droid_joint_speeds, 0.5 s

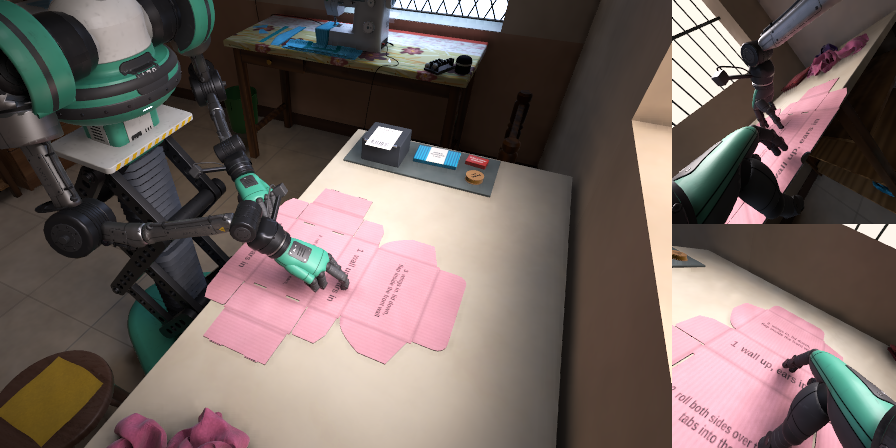R joints 16 12 -21 93 16 -59 23, 532 -89 17, 4 26 -96, 100 6 5, 96, tips 15 -12 122, 24 102 125, 7 104 126, -10 40 66, -21 39 60. L joints -16 27 -39 122 -13 -31 22, 330 -4 11, 35 -22 -91, -75 51 -41, 66, tips 15 -6 125, 23 -87 126, 6 -87 125, -10 -40 66, -22 -39 60. Torso joints 313. Base. Camera 805 -620 697, -30 69 -66, 92 40 0

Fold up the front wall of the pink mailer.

[0.00, 0.00, 0.00, 0.00, 0.00, 0.00, 0.00, 0.00, 0.000, 0.002, 0.001, 0.000, 0.000, 0.000, -0.002, 0.001, -0.002, 0.000, 0.000, 0.000, 0.000, 0.000, 0.000, 0.19, 0.01, -0.02, -0.01, 0.15, -0.11, -0.04, 0.42, 0.000, 0.000, 0.000, 0.000, 0.000, 0.000, 0.000, 0.000, 0.000, 0.000, 0.000, 0.000, 0.000, 0.000, 0.000, 0.000, 0.000, 0.000, 0.000]
